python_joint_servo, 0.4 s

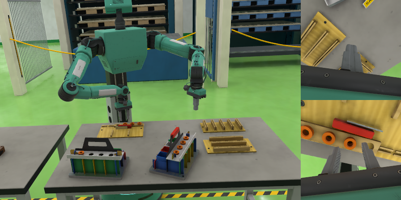R joints 55 38 -109 130 -138 80 105, 285 -126 68, 0 -1 -100, -7 -100 1, 43. L joints 79 20 -85 61 81 -85 -45, 740 135 231, 0 -2 -100, -100 -7 1, 0. Torso joints 838. Base. Camera 1870 -774 815, -83 45 -34, 49 87 -5
right.servo_j([0.969, 0.661, -1.904, 2.261, -2.403, 1.405, 1.837])
right.gripper.move(0.043)
left.servo_j([1.373, 0.347, -1.490, 1.066, 1.417, -1.480, -0.787])
left.gripper.move(0.000)
torso.move(0.838)
base.move(0.000, 0.000, 0.000)

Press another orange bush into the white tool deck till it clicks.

right.servo_j([0.972, 0.666, -1.910, 2.261, -2.404, 1.397, 1.835])
